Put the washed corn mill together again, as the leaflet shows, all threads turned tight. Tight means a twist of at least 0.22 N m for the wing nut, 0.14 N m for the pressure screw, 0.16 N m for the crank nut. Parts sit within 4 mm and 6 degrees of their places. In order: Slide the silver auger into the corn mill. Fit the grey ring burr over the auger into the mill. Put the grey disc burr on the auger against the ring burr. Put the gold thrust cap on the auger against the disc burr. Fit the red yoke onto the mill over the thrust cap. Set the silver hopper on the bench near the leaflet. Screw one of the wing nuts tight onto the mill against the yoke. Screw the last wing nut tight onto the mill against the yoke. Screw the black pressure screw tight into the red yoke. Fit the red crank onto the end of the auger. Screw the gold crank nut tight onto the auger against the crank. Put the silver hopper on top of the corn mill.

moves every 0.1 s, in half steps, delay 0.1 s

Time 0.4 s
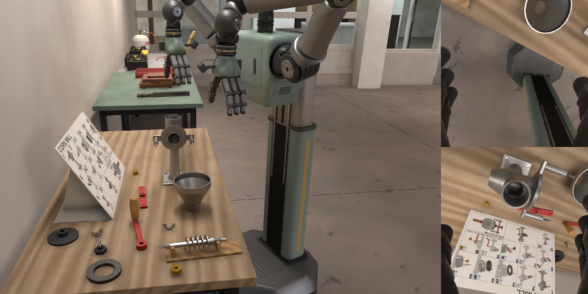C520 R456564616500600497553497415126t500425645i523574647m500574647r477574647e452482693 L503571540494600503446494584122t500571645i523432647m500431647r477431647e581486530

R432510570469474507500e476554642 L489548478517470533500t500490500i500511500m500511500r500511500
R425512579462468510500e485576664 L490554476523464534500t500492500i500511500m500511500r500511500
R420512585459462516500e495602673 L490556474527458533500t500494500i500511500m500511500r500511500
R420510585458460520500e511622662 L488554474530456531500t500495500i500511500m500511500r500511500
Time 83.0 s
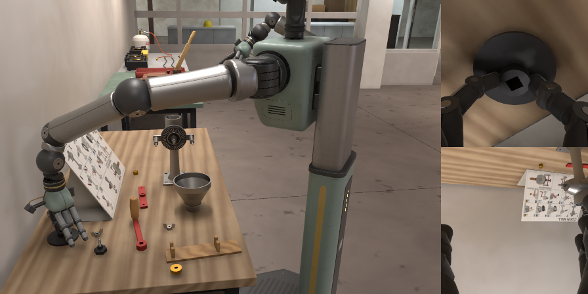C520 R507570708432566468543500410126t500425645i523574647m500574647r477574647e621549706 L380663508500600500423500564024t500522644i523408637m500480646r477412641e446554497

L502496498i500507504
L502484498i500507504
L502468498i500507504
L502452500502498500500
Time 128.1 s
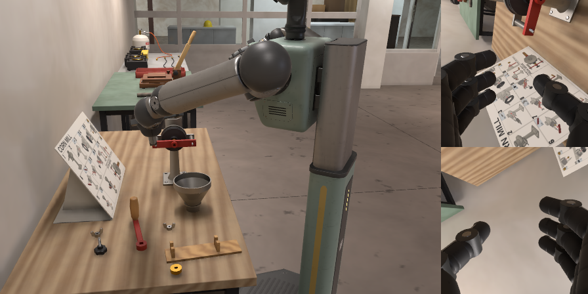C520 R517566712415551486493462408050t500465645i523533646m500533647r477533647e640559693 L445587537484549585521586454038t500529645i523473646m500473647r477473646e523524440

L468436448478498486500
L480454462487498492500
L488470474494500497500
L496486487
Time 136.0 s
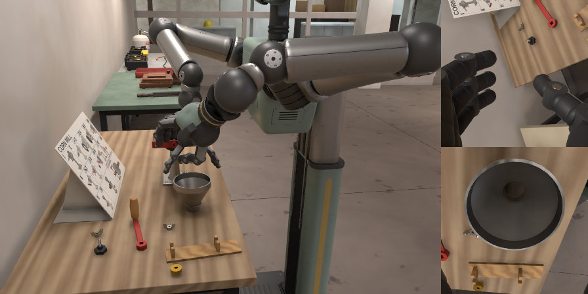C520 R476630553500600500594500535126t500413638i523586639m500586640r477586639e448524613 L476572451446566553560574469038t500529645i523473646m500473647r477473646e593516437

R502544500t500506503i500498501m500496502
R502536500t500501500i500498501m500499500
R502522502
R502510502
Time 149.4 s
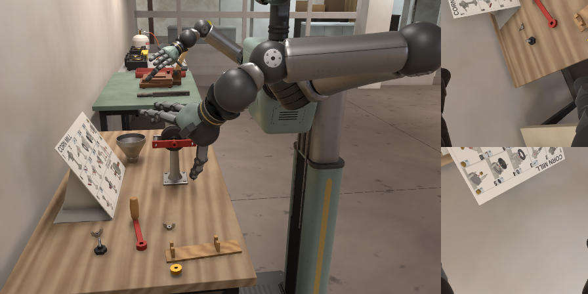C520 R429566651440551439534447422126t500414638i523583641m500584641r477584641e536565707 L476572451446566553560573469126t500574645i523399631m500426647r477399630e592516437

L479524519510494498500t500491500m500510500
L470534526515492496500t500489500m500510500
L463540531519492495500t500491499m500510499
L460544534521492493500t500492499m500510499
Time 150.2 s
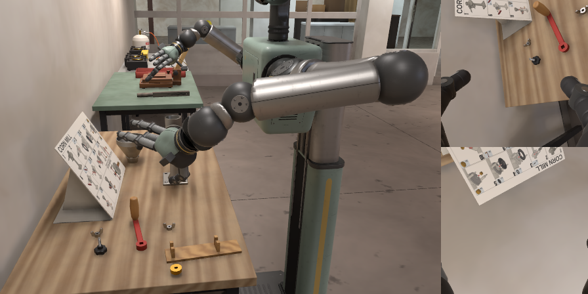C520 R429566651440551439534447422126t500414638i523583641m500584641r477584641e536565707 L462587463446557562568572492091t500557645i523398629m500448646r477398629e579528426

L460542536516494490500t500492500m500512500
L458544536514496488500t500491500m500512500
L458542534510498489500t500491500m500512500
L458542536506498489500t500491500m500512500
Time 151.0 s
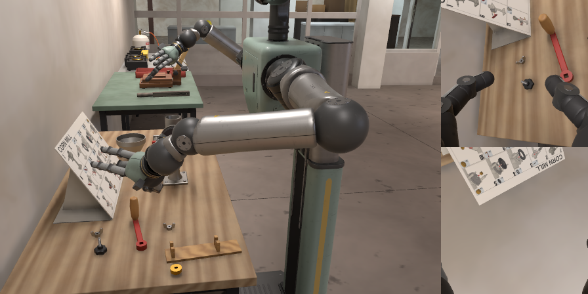C520 R429566651440551439534447422126t500414638i523583641m500584641r477584641e536565707 L444606479453556568581559507051t500540645i523398629m500471646r477398629e553549419

L454536533490504484500t500498500m500503500
L452536535486506484500t500492498i500503503m500514496r500503503
L452534535482506485500t500498500i500499500m500500501r500499500
L452532535480506487500t500495500m500497501
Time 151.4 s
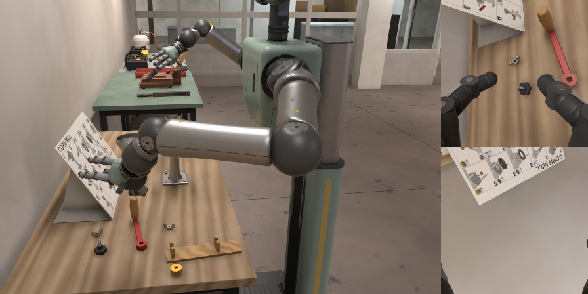C520 R429566651440551439534447422126t500414638i523583641m500584641r477584641e536565707 L433615487463566565587549500038t500533645i523398629m500477646r477398629e534561421

L452532535478506486500r500499499e391512538
L450534535474508484500
L450532535470508485500
L452532537468508485500e389484566
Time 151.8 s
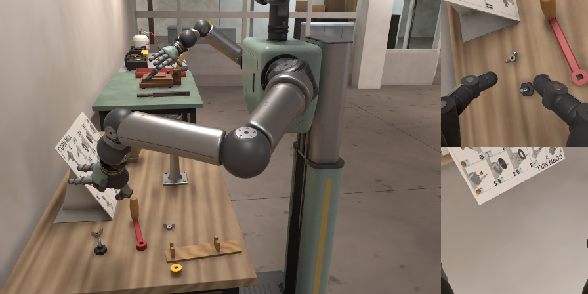C520 R429566651440551439534447422126t500414638i523583641m500584641r477584641e536565707 L422623495475579555592538487036t500529645i523399630m500475647r477399630e511565430

L452534537468508485500r500498498e387462574
L454534537468508487500e394450581
L458536536465506489500e403450590
L462542535465506489500e409456603
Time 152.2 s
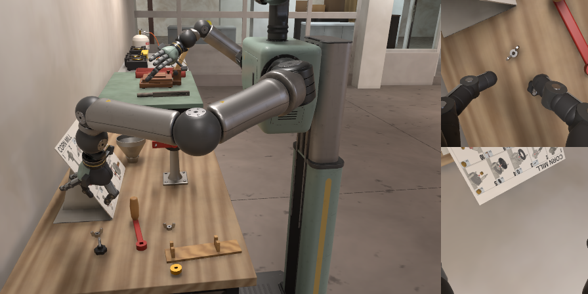C520 R429566651440551439534447422126t500414638i523583641m500584641r477584641e536565707 L412631503488593536594523473036t500528645i523399630m500474647r477399631e487558445

R504498499 L466548533465506489500e415462616
L475554529465506489500e430474623
L485556520471506491500e447488609
L495556509478504497500e468506578
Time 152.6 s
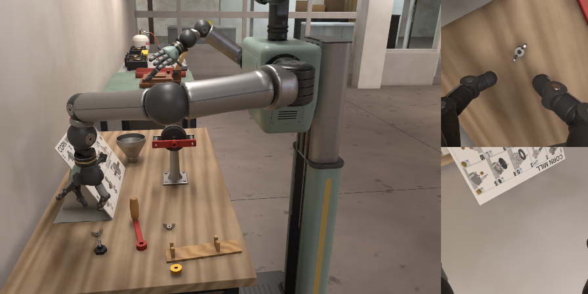C520 R429566651440551439534447422126t500414638i523583641m500584641r477584641e537565707 L405642510498599511593506465036t500528645i523399630m500474647r477399631e470550469

L500548502488502498500
L502540498496502499500
L504528499
hold
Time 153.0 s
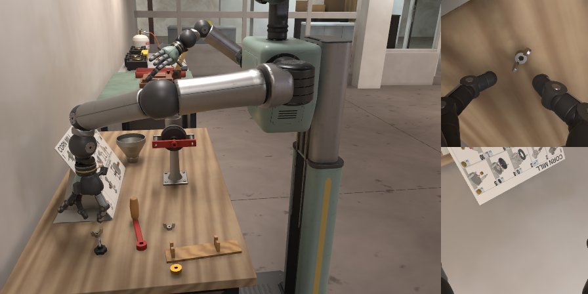C520 R429566651440551438534447422126t500414638i523583641m500584641r477584641e537565707 L403653511500600500593500462036t500528645i523399630m500474647r477399631e466552481

L502500500
hold
hold
hold
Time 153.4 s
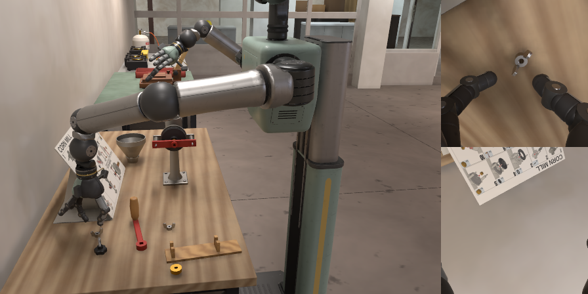C520 R429566651440551438534447422126t500414638i523583641m500584641r477584641e537565707 L403654511500600500593500462036t500528645i523399630m500474647r477399631e466553481

hold
L504498499
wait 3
L506508499500498500500t500496500m500504500r500498498
L509518497t500498499i500499499m500504499r500499499
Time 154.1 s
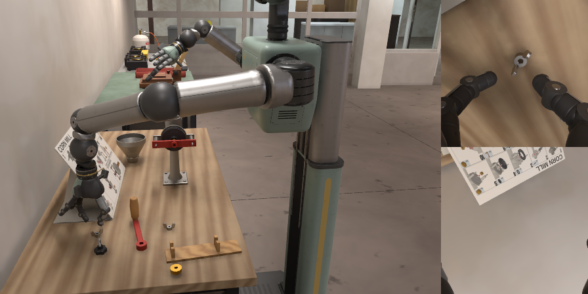C520 R429566651440551438534447422126t500414638i523583641m500584641r477584641e537565707 L404654511500600500593500462036t500528645i523399630m500474647r477399631e466553481

L510530498t500494499i500501501m500509498r500501500
L510538498500498500500t500498500i500498498m500502500r500498498
L509538497t500498500i500498498m500503500
L505530497t500495499i500501500m500507498r500498498
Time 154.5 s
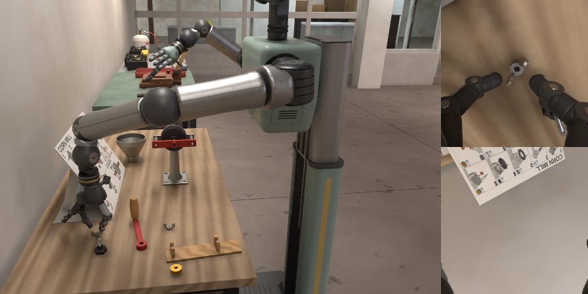C520 R429566651440551438534447422126t500414638i523583641m500584641r477584641e537565707 L405661511500600500593500463026t500524644i523400631m500480646r477402633e466557481

L502518498t500500501i500497498m500498500r500496496
L504510499
Lt500502501i500496496r500496496
L502500498i500497497
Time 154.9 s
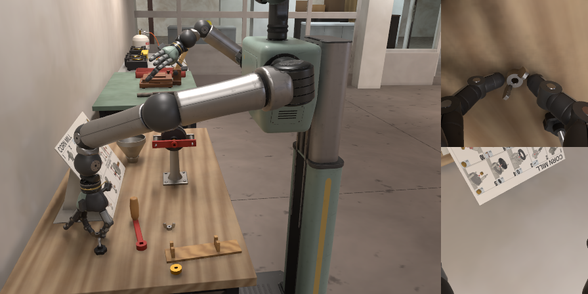C520 R429566651440551438534447422126t500414638i523583641m500584641r477584641e537565707 L406666511500600500593500464024t500522645i523400632m500481646r477402633e466560482

hold
Li500497498r500493494
hold
Lt500502500i500497497r500496496
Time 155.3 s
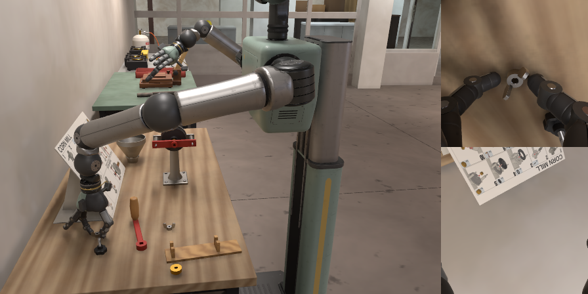C520 R429566651440551438534447422126t500414638i523583641m500584641r477584641e537565707 L406666511500600500593500464027t500523645i523399631m500478646r477400632e466560483

L504500501t500499500m500500501
Lt500496500i500499499m500504500
Lm500504500
Lt500496500m500505500
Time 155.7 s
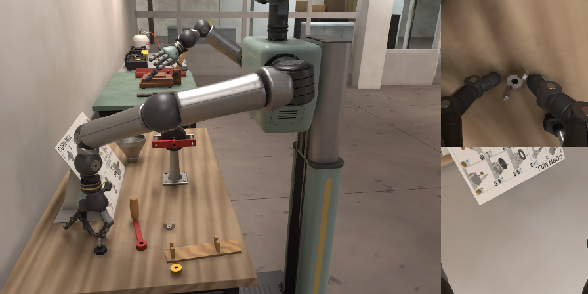C520 R429566651440551438534447422126t500414638i523583641m500584641r477584641e537565707 L406666511500600500593500464025t500522645i523397629m500479646r477401633e466560483

Lt500495500m500504500
Lm500504500
Lt500495500m500504500
Lt500495500m500504500
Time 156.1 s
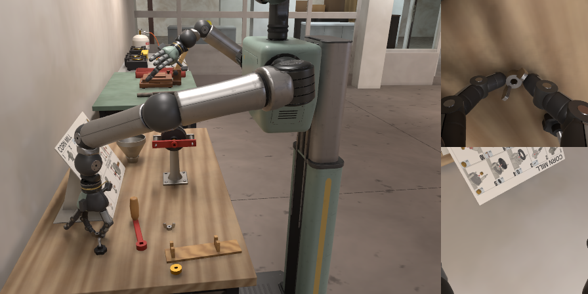C520 R429566651440551438534447422126t500414638i523583641m500584641r477584641e537565707 L406665511501600500593499464016t500518645i523397629m500484646r477402633e466560483

Lt500495500m500504500
Lt500499499m500502499
Lt500495498i500503503m500508497r500497497
Lt500492496i500506505m500513494r500501500
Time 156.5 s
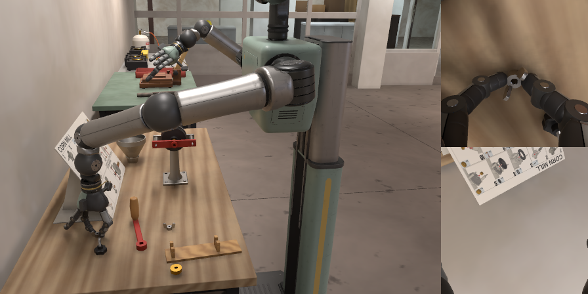C520 R429566651440551438534447422126t500414638i523583641m500584641r477584641e537565707 L406665511501600500593499464013t500517645i523397629m500486647r477402633e466560483

Lt500491496m500514494r500504503
Lt500490497i500506505r500505504
L502500498t500491497i500506505r500503502
Li500507505r500502501
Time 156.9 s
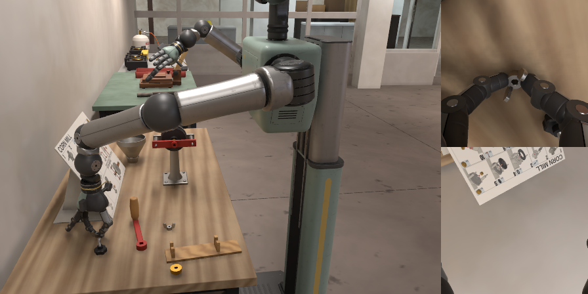C520 R429566651440551438534447422126t500414638i523583641m500584641r477584641e537565707 L406666511501600500593500464011t500515644i523404634m500487646r477409639e466560483

Li500507505
L502498498r500504502
L502486498i500506503r500505503
L502470498r500506503
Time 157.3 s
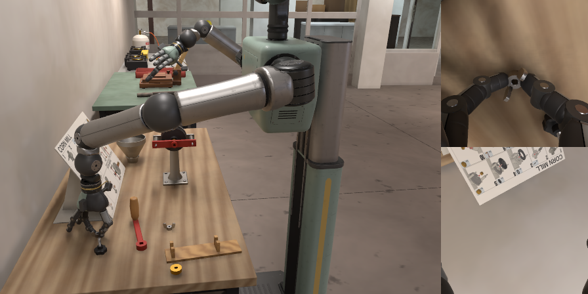C520 R429566651440551438534447422126t500414638i523583641m500584641r477584641e537565707 L406665511501600500593500464011t500515644i523411640m500487646r477412640e466560483

L502454498504498503500i500504502r500506503
L506446499508496501500i500506503
L514438498518492501500i500506503r500505502e517468446
L526432504528486502500
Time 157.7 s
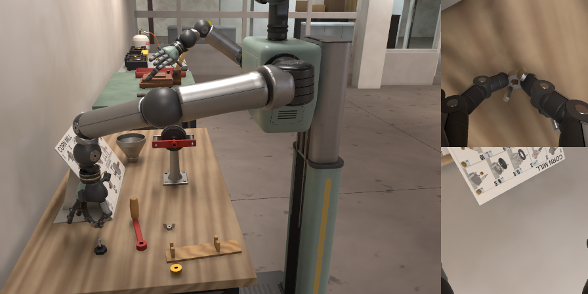C520 R429566651440551438534447422126t500414638i523583641m500584641r477584641e537565707 L406655511499600505594502466011t500515644i523417643m500487646r477418643e467556477

L544432515540480502500
L560438528551476498500
L567452537556474494500
L564464546556474491500
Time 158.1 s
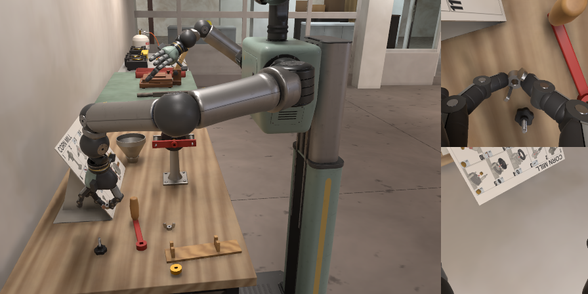C520 R429566651440551438535447423126t500414638i523583641m500584641r477584641e536565707 L416642516496594535598510483011t500515644i523421645m500487646r477421644e478553456

L558470554557474487500
L552474555557476485500e564548451
L548476554557476483500
L546476556556478480500
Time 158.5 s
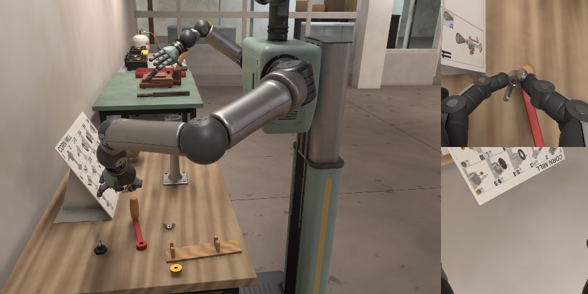C520 R429566651440551438534447423126t500414638i523583641m500584641r477584641e536565707 L428635528495573568600502505011t500515644i523421645m500487646r477421644e493563441

L546474556556480478500
L546472558556482476500
L543470561557482474500
L542468567557484474500
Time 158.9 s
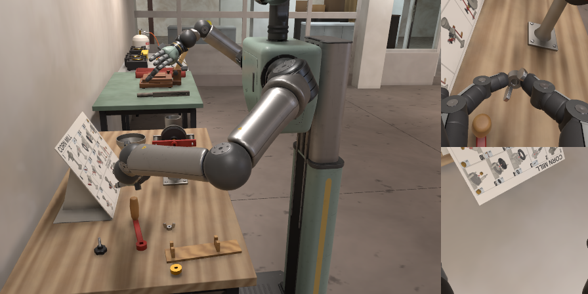C520 R429566651440551438534447422126t500414638i523583641m500584641r477584641e536565707 L437628541493541591597480517011t500515644i523421645m500487646r477421644e506575436

L541468575555488474500
L536470582552490476500e524570528
L520480580539492482500e506562537
L505490570524496490500
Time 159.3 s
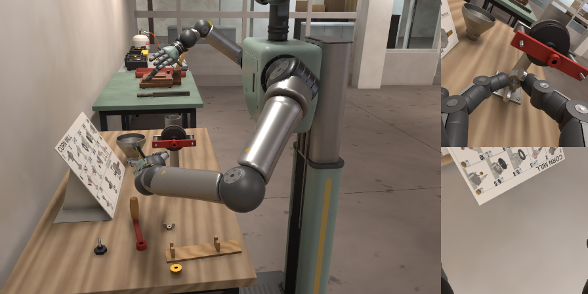C520 R429566651440551438534447422126t500414638i523583641m500584641r477584641e536565707 L445621558489506599589456513011t500515644i523421645m500487646r477421644e513590439

L498496554513498496500
L496500536
L500500516
hold
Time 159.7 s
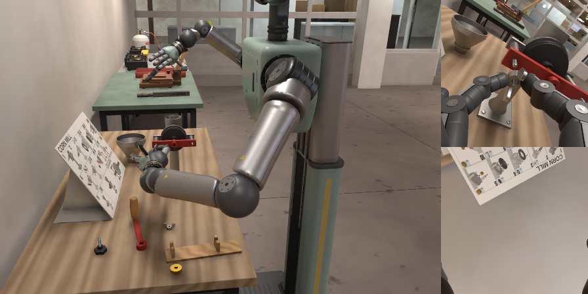C520 R429566651440551438534447422126t500414638i523583641m500584641r477584641e536565707 L444620569487498599587452510011t500515644i523421645m500487646r477421644e511598446

hold
L503498505498500500500
L502498512
L501496518496502499500
L499496522
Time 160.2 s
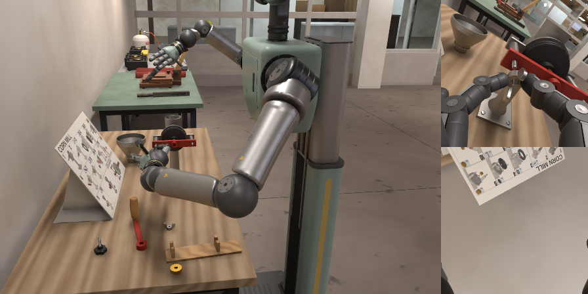C520 R429566651440551438534447422126t500414638i523583641m500584641r477584641e536565707 L444620570487499599587452511011t500515644i523421645m500487646r477421644e511599447

L499496522498502500500
L499498518
L500498512
L503498509
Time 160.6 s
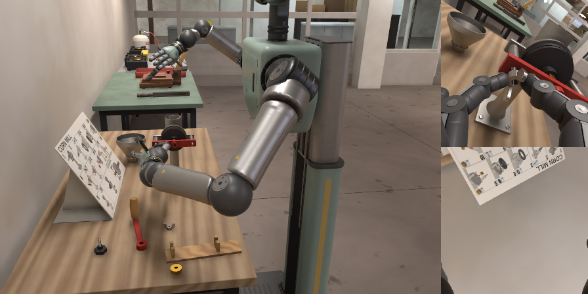C520 R429566651440551438534447422126t500414638i523583641m500584641r477584641e536565707 L444620575489501599587452511011t500515644i523421645m500487646r477421644e508599450

hold
hold
hold
L501498504
L501498508
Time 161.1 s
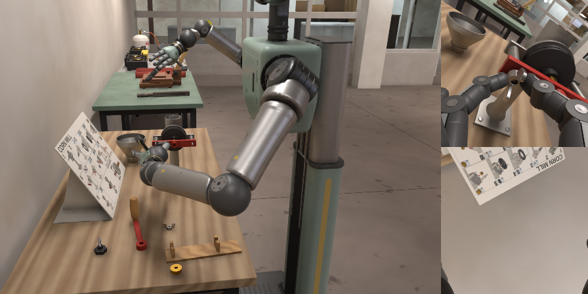C520 R429566651440551438534447422126t500414638i523583641m500584641r477584641e536565707 L443620576489502599587452511011t500515644i523421645m500487646r477421644e507600451

L501498508
L501498506499500508500
L503496505493500547500e486486498
L504496503486500591500
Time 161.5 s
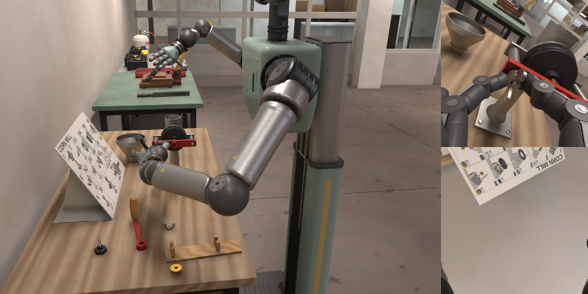C520 R429566651440551438534447422126t500414638i523583641m500584641r477584641e536565707 L443620577489502599588454511010t500515644i523421645m500487646r477421644e506600452

L504496503483500611500
L504496503482502613500e485476492
L504496503482502615500
L506498503484500617500e485478494
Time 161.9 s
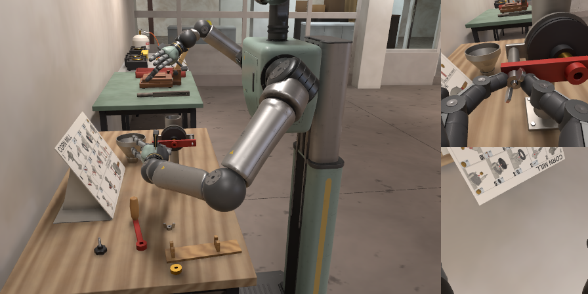C520 R429566651440551438534447422126t500414638i523583641m500584641r477584641e536565707 L443619577487504599596526512010t500515644i523421645m500487646r477421644e504595449

L506498503484500615500
L506498503482502615500
L506498503482502615500
L506498503482500615500e484482500
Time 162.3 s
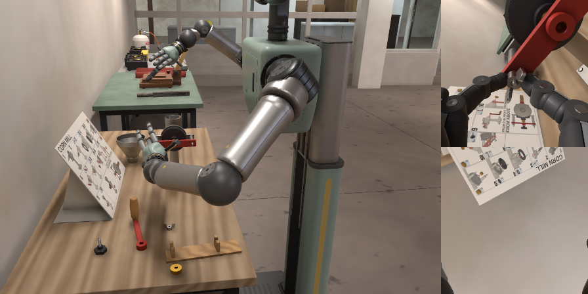C520 R429566651440551438534447422126t500414638i523583641m500584641r477584641e536565707 L443620578484503599542590504010t500515644i523421645m500487646r477421644e501591448

L506498503482500615500
L504498503482500615500
L504498503482502615500e481484505
L504498503482502615500
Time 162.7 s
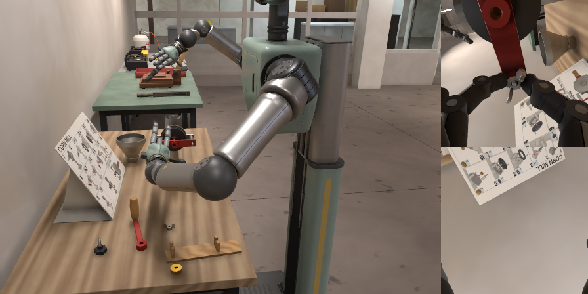C520 R429566651440551438534447422126t500414638i523583641m500584641r477584641e536565707 L443620578482501598460591492010t500515644i523421645m500487646r477421644e499588447

L503500505484500615500e478482509
L504500503484500615500
L504498503482500615500
L502498502482500615500
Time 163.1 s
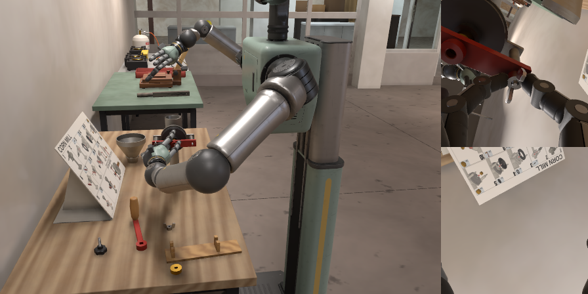C520 R429566651440551439534447422126t500414638i523583641m500584641r477584641e536565707 L443620578483498599406529485010t500515645i523420644m500487645r477421644e494584449

L502500502482500615500e474478512
L502498502482500617500
L502498502482500615500
L502498502482500613500
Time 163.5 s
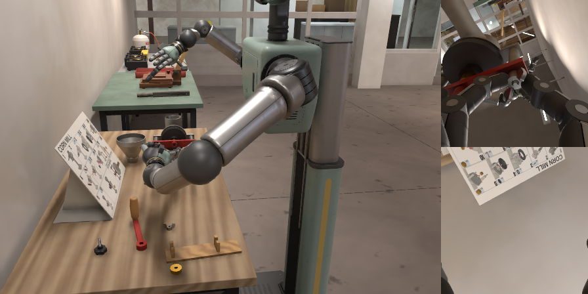C520 R429566651440551439534447422126t500414638i523583641m500584641r477584641e536565707 L443620578486497599417446486010t500516645i523421645m500487645r477421644e490579450

L502498502482500615500e471470518
L502496502482500615500
L501496504482500615500
L502496502483500609500e487484508
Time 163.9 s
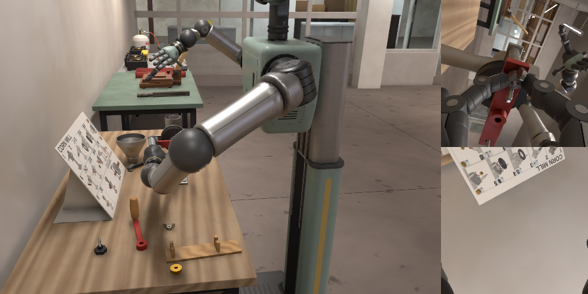C520 R429566651440551439534447422126t500414638i523583641m500584641r477584641e536565707 L443620578488498599486401496010t500515645i523421645m500487645r477421644e485573453

L502496502489502569500
hold
L502496502501500506500
hold
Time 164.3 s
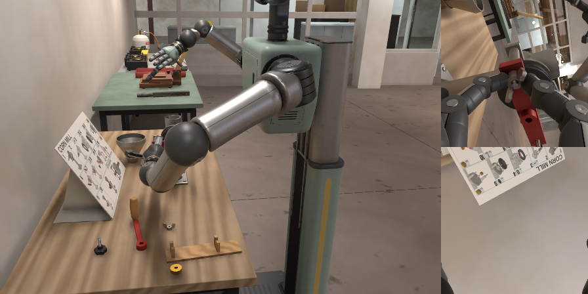C520 R429566651440551438534447422126t500414638i523583641m500584641r477584641e536565707 L443620578489500599536407504010t500515644i523421645m500487645r477421644e483570454

hold
L502496502500500500500t500493497i500501500m500509497
Lt500498499m500503499
Lt500501500i500499500m500499500
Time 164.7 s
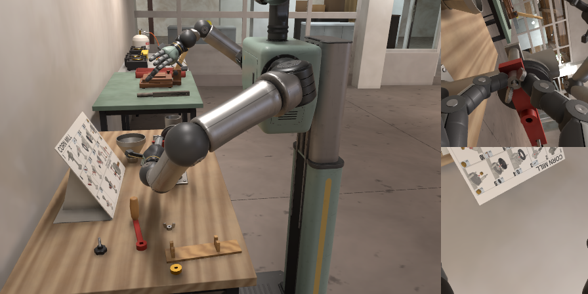C520 R429566651440551438534447422126t500414638i523583641m500584641r477584641e536565707 L443620578489500599536407504011t500515644i523422645m500487646r477421644e483570454

L502498502i500499500
Lt500501500
Lt500501500m500499500
Lt500504500m500497500
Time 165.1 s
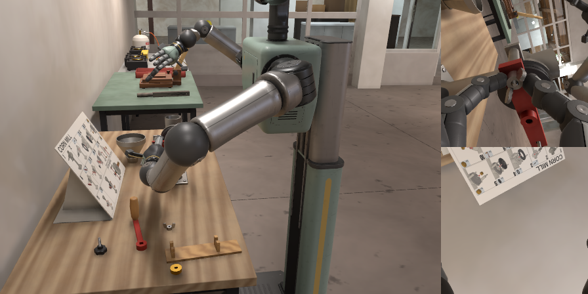C520 R429566651440551438534447422126t500414638i523583641m500584641r477584641e536565707 L443620578489500599536407504013t500517644i523421645m500486645r477421644e483570454

Lt500508500i500493496m500492501r500492496
Lt500511500i500486492m500486501r500484491
Li500485491m500484501r500484490
Li500486490m500484501r500485490
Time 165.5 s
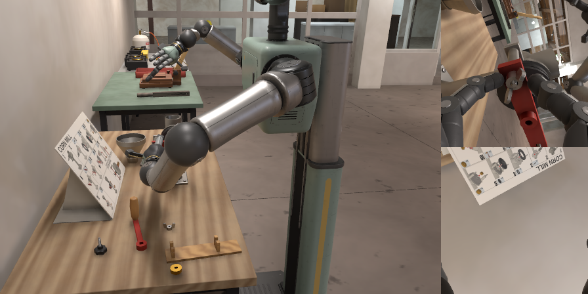C520 R429566651440551438534447422126t500414638i523583641m500584641r477584641e536565707 L443620578489499599537407503029t500524645i523412640m500478646r477411639e483570454

Li500489492m500496500r500490493
L503498496i500492494m500502500r500493494
L508492487500496500500i500495496
L510486477499494494500r500499499
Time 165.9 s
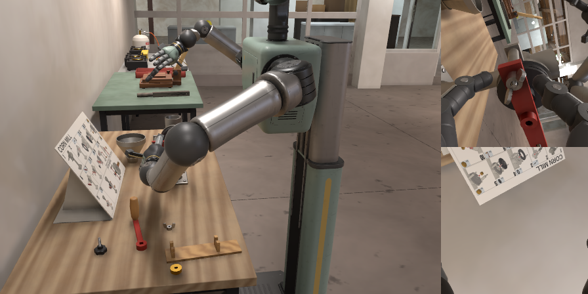C520 R429566651440551438534447422126t500414638i523583641m500584641r477584641e536565707 L443620578489499599537407504040t500528645i523399630m500471646r477399631e483571454

L491478478507496467500r500496496
L470472487516500436500i500499499r500496496
L469468491518500422500i500498498
L479464495519500420500r500496496
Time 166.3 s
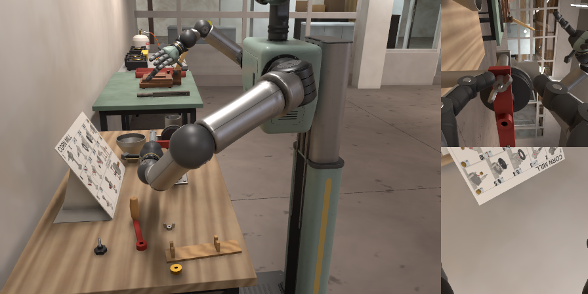C520 R429566651440551438534447422126t500414638i523583641m500584641r477584641e536565707 L439615574486497599504400498038t500528645i523399631m500472646r477401632e486570450

L496470497517500420500r500496496
L508478499515500417500r500496496
L520490501513500419500m500503500e516508488
L526504502513500417500m500505500e516512490
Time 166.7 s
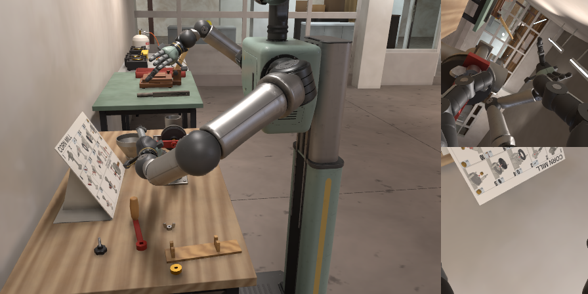C520 R429566651440551438534447422126t500414638i523583641m500584641r477584641e536565707 L438610574483496598446417487041t500528645i523399631m500470646r477401632e490573447

L529520507515500417500e515524496
L523538506513500417500r500496496
L514550504513500417500m500496501
L498554500513500419500m500495501
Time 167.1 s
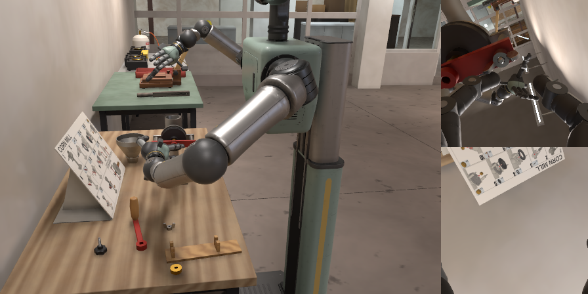C520 R429566651440551438534447422126t500414638i523583641m500584641r477584641e536565707 L443615575481498598408465482033t500528645i523399631m500477646r477401633e493577446

L488554496513500419500m500495501
L479548495513500419500m500495501r500496496
L473532494513500419500e498520516
L471516493511500419500m500501500
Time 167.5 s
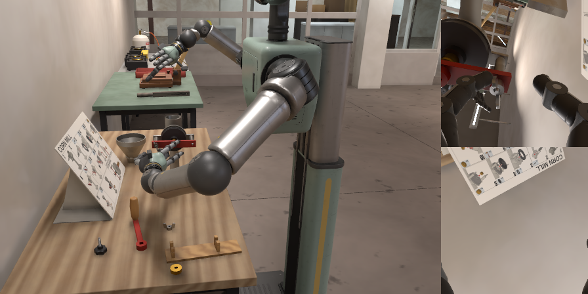C520 R429566651440551438534447422126t500414638i523583641m500584641r477584641e536565707 L439626575481501598405526482042t500528645i523399631m500469647r477402633e495586449

L477500494511500419500m500504500
L486486496513498419500m500506499r500496496
L500474498513498419500m500506499
L512466502513498419500m500506499e507496491
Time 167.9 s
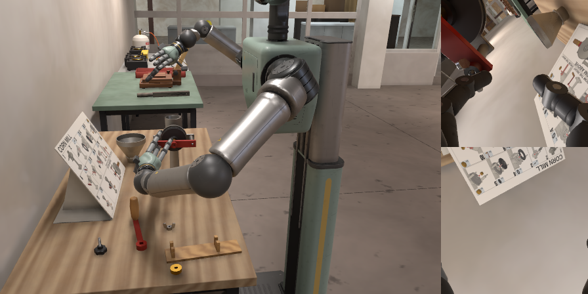C520 R429566651440551438534447422126t500414638i523583641m500584641r477584641e536565707 L436627574483504598439578486040t500528645i523399631m500471647r477402633e496588450

L525464506513500419500m500502500r500494494
L545472511513500419500m500497501
L557484511513500419500
L559496509513500419500m500494501r500496496
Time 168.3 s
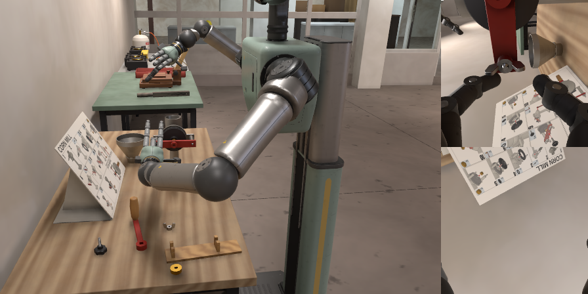C520 R429566651440551438534447422126t500414638i523583641m500584641r477584641e536565707 L442621575485506599496600494033t500528645i523399631m500478646r477401632e500588447

L556508507515500419500m500494501e525520496
L546518505513500417500
L530524503513502417500
L514526500513500419500m500503499
